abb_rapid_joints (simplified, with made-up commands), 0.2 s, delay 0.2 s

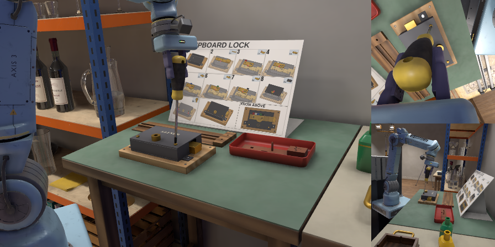R joints 7 5 23 99 -49 103 -119, 433 43 236, -6 -29 -96, -95 -26 14, 31. Torso joints 385. Base. Camera 124 -684 375, 40 86 -32, 90 -44 -7
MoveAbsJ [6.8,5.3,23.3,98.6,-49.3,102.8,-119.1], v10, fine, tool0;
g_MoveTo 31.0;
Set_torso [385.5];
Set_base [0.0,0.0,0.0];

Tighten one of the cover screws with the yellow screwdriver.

MoveAbsJ [6.6,5.3,23.4,98.9,-49.2,102.4,-118.5], v10, fine, tool0;
g_MoveTo 0.5;
